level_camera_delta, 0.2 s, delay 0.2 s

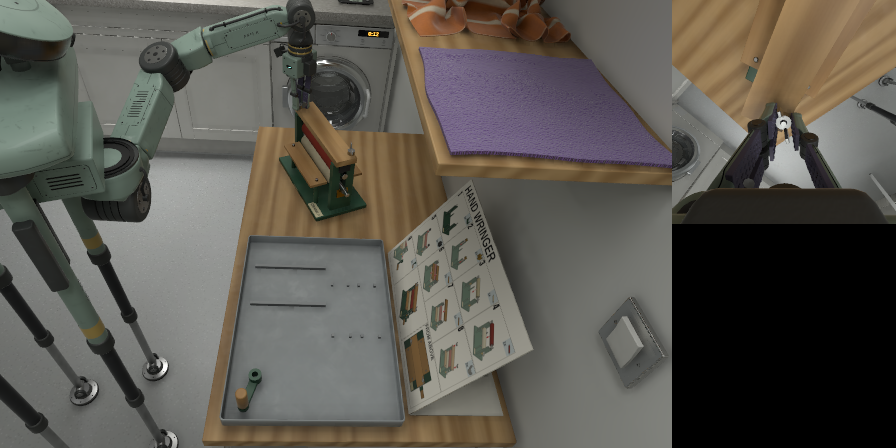R -59 678 1153, 0 100 0, -62 0 -79, 16. Base. Camera 890, 5 71 70, 100 -7 0

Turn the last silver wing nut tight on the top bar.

R500500500500549500484 B500500500
